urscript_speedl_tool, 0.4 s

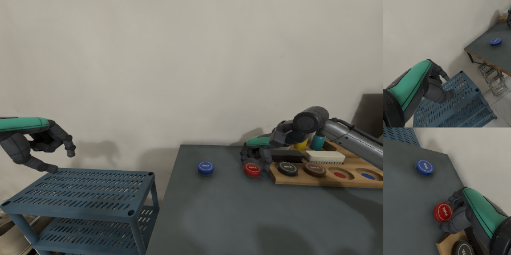R 197 315 382, 0 100 0, -57 0 82, 32, tips 15 14 124, 15 79 126, 7 44 64, -10 41 57, -22 40 52. L -293 184 260, 17 96 21, -26 25 -93, 14, tips 15 -26 124, 15 -68 125, 6 -43 74, -10 -40 66, -21 -39 60. Base. Head 6 10. Camera 343, -1 40 92, 100 2 0

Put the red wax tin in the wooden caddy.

speedl(in_tool([-0.004, -0.002, -0.064, 0.00, 0.00, 0.00]), a=5) # right
rq_move(209) # right
set_thumb([0.000, 0.000, 0.000]) # right
set_index([0.000, 0.000, 0.000]) # right
set_middle([0.000, 0.001, -0.003]) # right
set_ring([-0.002, 0.005, -0.004]) # right
set_little([-0.001, 0.002, -0.002]) # right
speedl(in_tool([0.000, 0.000, 0.000, 0.00, 0.00, 0.00]), a=5) # left
rq_move(217) # left
set_thumb([0.000, 0.000, 0.000]) # left
set_index([0.000, 0.000, 0.000]) # left
set_middle([0.000, 0.000, 0.000]) # left
set_ring([0.000, 0.000, 0.000]) # left
set_little([0.000, 0.000, 0.000]) # left
set_base([0.000, 0.000, 0.000])
set_head([0.00, 0.00])
